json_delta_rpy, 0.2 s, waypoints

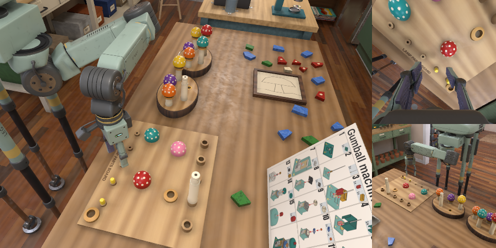R 530 -180 122, 0 1 -100, 67 -74 0, 56. Base. Camera 759 -581 689, -7 70 -71, 99 15 5

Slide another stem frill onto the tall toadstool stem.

{"arm": {"position": {"x": -16.5, "y": -50.9, "z": -16.8}, "rotation": {"roll": -0.2, "pitch": 0.0, "yaw": 5.0}}, "base": {"forward": 0.1, "left": 0.0, "turn_left": 0.0}}
